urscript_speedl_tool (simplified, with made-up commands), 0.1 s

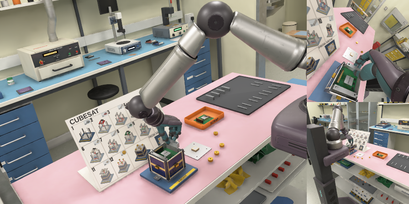R -19 584 936, 3 100 6, 73 -6 68, 7, tips 15 36 124, 23 58 125, 6 58 125, -10 42 56, -22 42 51. Base. Camera 1585, -6 41 91, 99 14 0

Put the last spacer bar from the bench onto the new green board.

speedl(in_tool([-0.001, -0.002, 0.039, 0.00, 0.00, 0.00]), a=5)
rq_move(255)
set_thumb([0.000, 0.000, 0.000])
set_index([0.000, 0.000, 0.000])
set_middle([0.000, 0.000, 0.000])
set_ring([0.000, 0.000, 0.000])
set_little([0.000, 0.000, 0.000])
set_base([0.000, 0.000, 0.00])
